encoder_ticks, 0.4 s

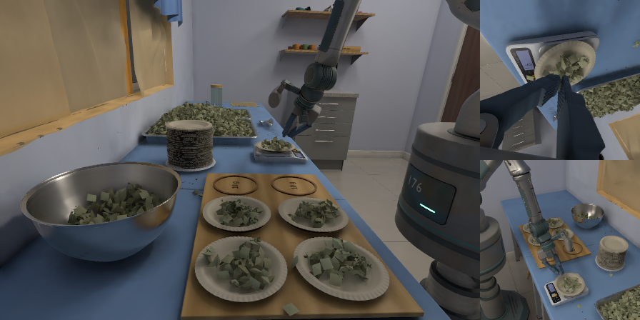R joints 47 41 124 31 -19 34, 385 -436 108, 23 -49 -84, 87 -28 40, 2. Torso joints 221. Base. Camera 617 531 342, -6 -94 -33, -100 5 3
2578,2510,3462,2399,1829,2432,2,221,0,0,2048

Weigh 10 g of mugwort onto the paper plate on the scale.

2574,2559,3465,2249,1683,2691,6,221,0,0,2048
